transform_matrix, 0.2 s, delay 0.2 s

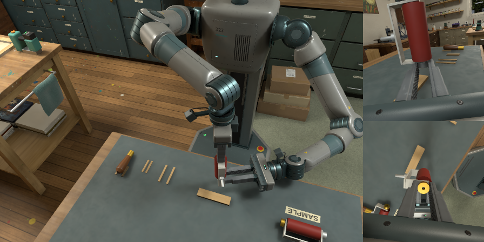R 645 104 219, -2 2 -100, -94 -34 1, 23. L 640 110 84, 47 -88 -1, -88 -47 0, 21. Camera 1150 227 915, -62 -31 -72, -37 93 -7
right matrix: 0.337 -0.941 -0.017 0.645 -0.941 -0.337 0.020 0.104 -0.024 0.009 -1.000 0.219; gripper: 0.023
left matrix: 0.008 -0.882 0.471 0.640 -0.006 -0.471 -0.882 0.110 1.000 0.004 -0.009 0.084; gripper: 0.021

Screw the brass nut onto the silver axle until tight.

right matrix: 0.510 -0.860 -0.014 0.645 -0.860 -0.510 0.019 0.103 -0.024 0.002 -1.000 0.219; gripper: 0.033
left matrix: 0.005 -0.882 0.472 0.640 0.001 -0.472 -0.882 0.110 1.000 0.005 -0.002 0.085; gripper: 0.000
